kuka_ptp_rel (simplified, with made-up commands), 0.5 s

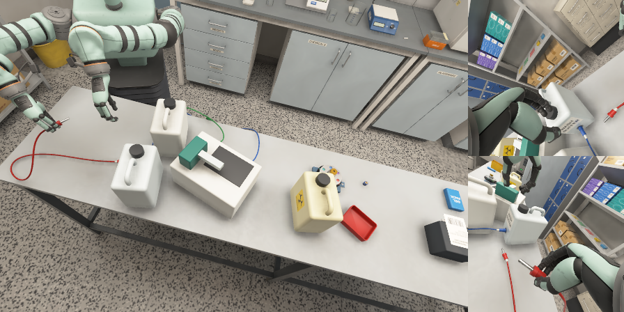R joints 93 64 -55 83 116 -82 48, 619 -183 203, -6 20 -98, 93 36 2, 10, tips 13 29 105, 21 51 105, 6 52 105. L joints 119 25 -66 48 102 -110 74, 652 19 271, 1 21 -98, -100 7 0, 29, tips 13 -19 104, 20 -59 106, 5 -60 105. Torso joints 204. Base. Camera 1198 223 853, -50 20 -85, 20 97 11

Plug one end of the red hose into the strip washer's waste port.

R: PTP_REL {A1 -0.16, A2 -0.06, A3 -0.03, A4 0.00, A5 -0.12, A6 0.13, A7 -0.05}
R: GRIP(0.0)
L: PTP_REL {A1 -5.90, A2 -5.94, A3 -5.31, A4 0.96, A5 -6.57, A6 8.85, A7 3.70}
L: GRIP(28.2)
SET_torso({t1 0.9})
